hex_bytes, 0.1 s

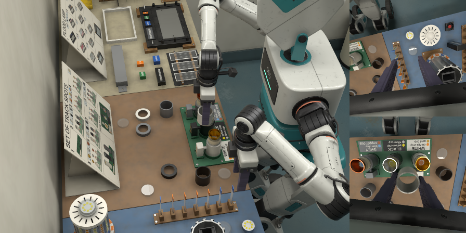R 105 1249 1152, 0 100 0, 0 0 -100, 54. L 188 1156 812, 0 100 0, 9 0 -100, 55. Base. Camera 1422, 0 74 68, 100 0 0

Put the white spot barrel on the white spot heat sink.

89A8B480D8008008009F8800800800800800800925800800800
